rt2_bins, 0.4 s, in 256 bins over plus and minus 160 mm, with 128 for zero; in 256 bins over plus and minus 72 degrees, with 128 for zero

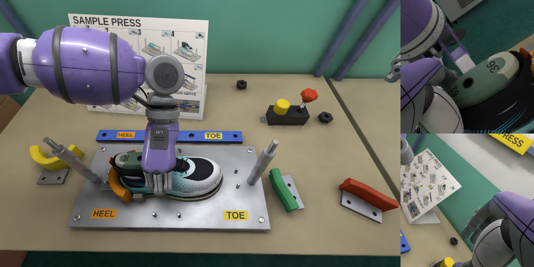R 372 -308 315, 28 20 -94, 77 54 34, 37, tips 15 21 124, 21 72 125, 4 73 125, -13 73 121. L 343 96 88, 2 5 -100, 100 -2 2, 65, tips 16 -7 125, 21 -87 126, 4 -87 126, -12 -87 122. Base. Head 0 54. Camera 162 0 494, 58 0 -81, 0 -100 0

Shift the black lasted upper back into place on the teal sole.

0 128 128 128 128 128 128 158 128 128 128 128 128 128 128 128 128 128 128 128 128 128 128 128 128 128 47 128 136 128 128 121 128 128 120 128 128 120 128 128 128 128 128 128
